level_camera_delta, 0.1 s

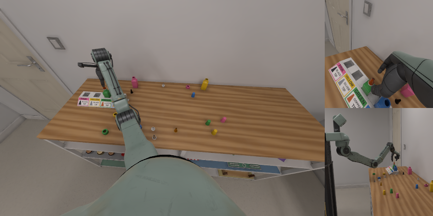R -415 464 625, -24 97 -8, -33 -1 94, 28, tips 19 23 149, 20 89 150, 8 52 89, -13 49 79. Base. Head 5 50. Camera 638, 0 77 64, 100 0 0

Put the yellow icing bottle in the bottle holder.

R533491505499506500499t501501500i500500500m500500500r500500500 B500500500 E501500
